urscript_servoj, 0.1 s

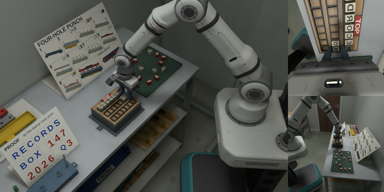R joints 12 38 108 1 34 114, 563 -107 841, 0 1 -100, 80 -60 0, 30. Torso joints 490. Base. Camera 440 863 1948, 3 -66 -75, -100 -5 1
servoj([0.2126, 0.6652, 1.8874, 0.0119, 0.5881, 1.9860])
rq_move(186)
set_torso([0.490])
set_base([0.000, 0.000, 0.0000])

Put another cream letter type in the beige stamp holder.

servoj([0.2145, 0.6474, 1.8851, 0.0117, 0.6083, 1.9844])
set_base([0.000, 0.000, -0.0001])
